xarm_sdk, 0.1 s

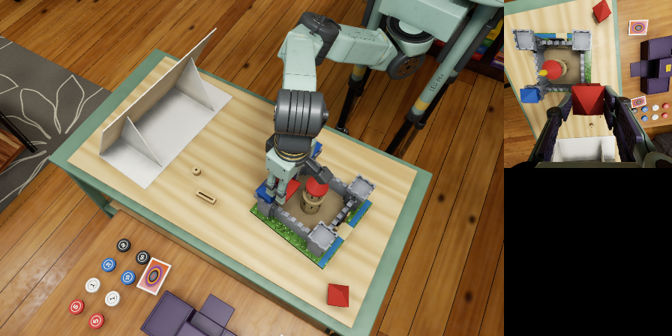R 803 0 283, 0 0 -100, 100 -5 0, 48. Base. Camera 1117 157 985, -38 -29 -88, -61 79 0
arm.set_servo_cartesian([803.4, 0.4, 283.0, 179.8, 0.2, 87.3])
arm.set_gripper_position(343)
base.move(0.0, 0.0, 0.0)

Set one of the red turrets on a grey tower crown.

arm.set_servo_cartesian([803.4, 1.0, 283.3, 179.8, 0.2, 87.3])
arm.set_gripper_position(267)
base.move(-4.3, 32.9, -0.1)
